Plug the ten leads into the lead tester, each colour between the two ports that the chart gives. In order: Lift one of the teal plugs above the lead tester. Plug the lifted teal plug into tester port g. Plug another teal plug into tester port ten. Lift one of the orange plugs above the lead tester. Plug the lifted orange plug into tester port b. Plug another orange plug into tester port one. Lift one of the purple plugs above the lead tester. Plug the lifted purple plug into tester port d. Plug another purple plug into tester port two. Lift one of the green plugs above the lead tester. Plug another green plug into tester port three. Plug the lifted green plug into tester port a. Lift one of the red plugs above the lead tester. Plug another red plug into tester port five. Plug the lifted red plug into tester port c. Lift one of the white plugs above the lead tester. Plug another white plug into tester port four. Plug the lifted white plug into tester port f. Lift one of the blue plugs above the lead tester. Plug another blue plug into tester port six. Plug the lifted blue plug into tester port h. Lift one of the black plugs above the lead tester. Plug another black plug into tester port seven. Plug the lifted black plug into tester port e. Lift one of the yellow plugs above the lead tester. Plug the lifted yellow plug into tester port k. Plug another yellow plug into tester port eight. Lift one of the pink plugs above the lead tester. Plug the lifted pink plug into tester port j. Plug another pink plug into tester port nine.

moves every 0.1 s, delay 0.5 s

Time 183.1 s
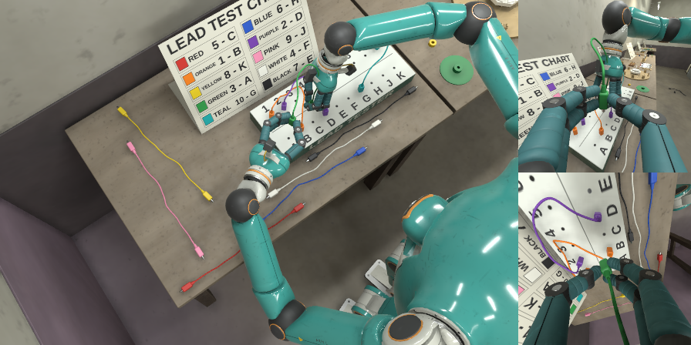C572 R530795400481597483535490407002t500488645i512512647m488504645e617739419 L516768370544515589590500456009t500512644i512486646m488486647e516800263

R498530503i500486494 L491530499500492500500
R499528501e498511498 L491526499500493500500
R499522501i500489496m500496498e499508499 L492521499500494500500
R500516500e499506499 L495516500500496501500
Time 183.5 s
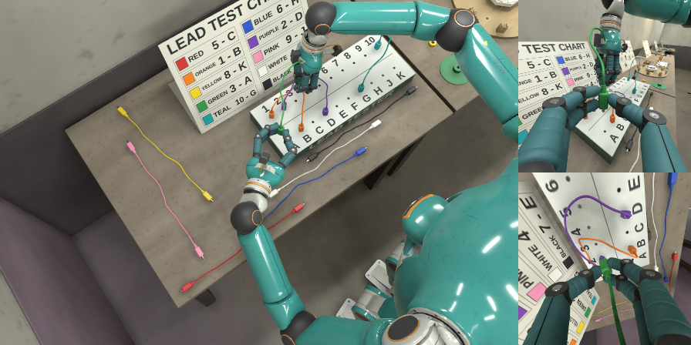C572 R524796412487598483534489406002t500489645i512511647m488504645e607740415 L510783370531515594595500469009t500512644i512486646m488486647e523807257

R500511499 L497511500
R500505500 L498505500500498500500
R500503500 L499502500
hold
